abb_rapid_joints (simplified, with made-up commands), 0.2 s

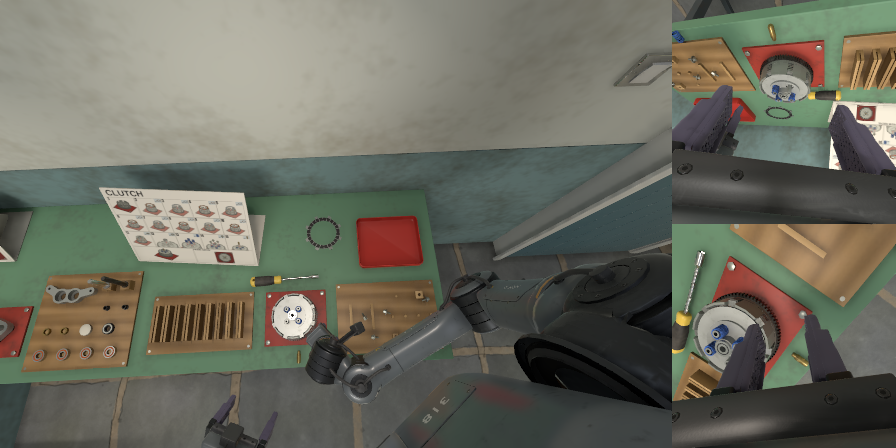R joints 6 14 -84 92 56 -83 -67, 231 -29 918, 21 -16 -96, -98 -10 -20, 40. L joints -43 46 -8 124 -36 -26 19, 211 205 1010, 27 -48 -83, 85 53 -2, 94. Torso joints 696. Base. Head -39 69. Camera 203 -36 1803, 28 -23 -93, -64 -77 0
T_ROB_R: MoveAbsJ [6.2,14.4,-84.1,92.2,56.1,-83.4,-66.5], v10, fine, tool0;
T_ROB_R: g_MoveTo 39.7;
T_ROB_L: MoveAbsJ [-42.9,46.4,-8.1,124.4,-35.6,-25.8,19.0], v10, fine, tool0;
T_ROB_L: g_MoveTo 93.7;
Set_torso [696.3];
Set_base [0.0,0.0,0.0];
Set_head [-39.5,68.8];

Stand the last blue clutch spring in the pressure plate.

T_ROB_R: MoveAbsJ [3.5,14.9,-85.7,92.8,65.3,-81.1,-56.7], v150, fine, tool0;
